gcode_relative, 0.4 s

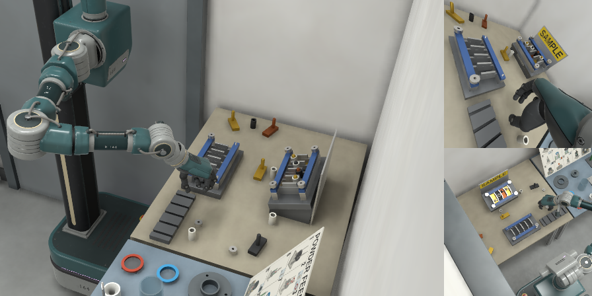R 497 -265 102, -1 -1 -100, 80 60 -1, 32, tips 15 23 125, 24 70 125, 6 71 125, -10 40 66, -21 39 60. Base. Camera 909 -1338 1170, -24 74 -63, 94 34 5

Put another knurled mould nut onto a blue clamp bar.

G91 G1 X22.7 Y-36.5 Z-36.4 A0.6 B-0.4 C18.3 S31.9
